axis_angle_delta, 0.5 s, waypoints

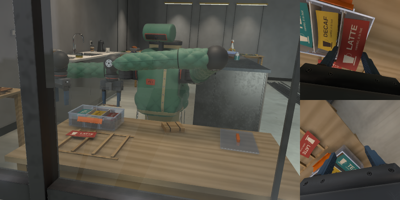R 680 -395 932, 0 -1 -100, -46 -89 1, 79. L 612 -152 924, 6 0 -100, -1 100 0, 65. Base. Camera 1797 308 1271, -95 -20 -25, -22 97 4

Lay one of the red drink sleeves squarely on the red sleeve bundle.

right position: 0.1 -0.1 0.0
left position: 0.0 0.0 -2.0; rotation: 0.23 0.57 0.79 0.1; gripper: 6.1
base: 0.0 0.0 0.0
